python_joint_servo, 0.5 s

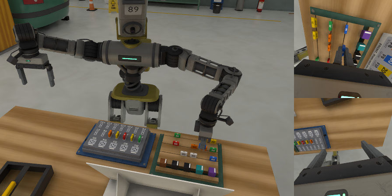R joints 128 62 -100 97 -69 111 -143, 400 -330 315, 0 0 -100, 0 -100 0, 110. L joints 74 66 -72 96 84 -94 110, 445 366 94, 0 0 -100, 99 -15 0, 8. Torso joints 426. Base. Camera 1177 208 790, -83 -9 -55, -12 99 1
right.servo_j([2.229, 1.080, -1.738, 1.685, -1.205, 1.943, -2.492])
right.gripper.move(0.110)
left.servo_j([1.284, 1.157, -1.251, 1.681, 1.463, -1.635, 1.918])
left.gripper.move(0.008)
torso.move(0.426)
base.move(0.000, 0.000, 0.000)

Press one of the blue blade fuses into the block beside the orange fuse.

right.servo_j([2.228, 1.081, -1.738, 1.686, -1.206, 1.942, -2.492])
left.servo_j([1.356, 0.959, -1.292, 1.884, 1.480, -1.701, 1.905])
left.gripper.move(0.000)
